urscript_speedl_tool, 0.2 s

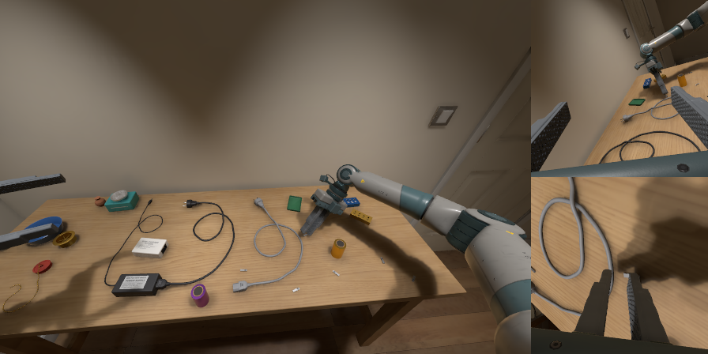R 160 622 473, -51 81 -28, 82 56 13, 21. L -469 308 309, 88 7 46, 43 25 -86, 128. Base. Camera 1452, 0 61 79, 100 0 0

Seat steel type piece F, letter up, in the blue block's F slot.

speedl(in_tool([0.002, 0.006, -0.006, 0.39, 0.00, -1.39]), a=5) # right
rq_move(214) # right
speedl(in_tool([0.000, 0.000, 0.000, 0.00, 0.00, 0.00]), a=5) # left
rq_move(0) # left
set_base([0.000, 0.000, 0.00])
